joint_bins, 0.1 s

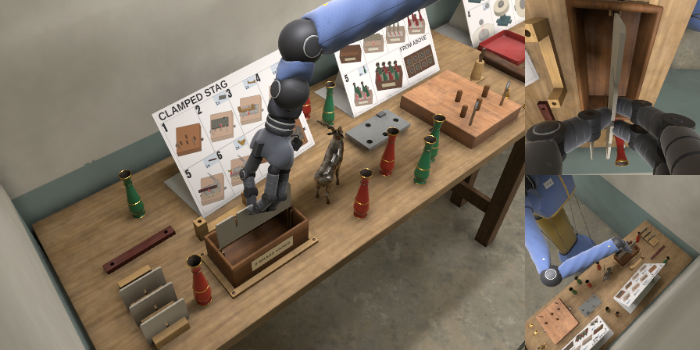R joints 74 36 -93 103 -55 -7 -12, 738 -3 968, 7 44 -89, -96 29 7, 0, tips 0 -11 176, 15 10 177, -15 10 177. Torso joints 892. Base. Camera 280 539 1748, 45 -56 -70, -81 -58 -5

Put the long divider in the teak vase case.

129 128 125 127 131 128 127 0 128 128 128 128 128 128 128 128 128 127 128 128 128
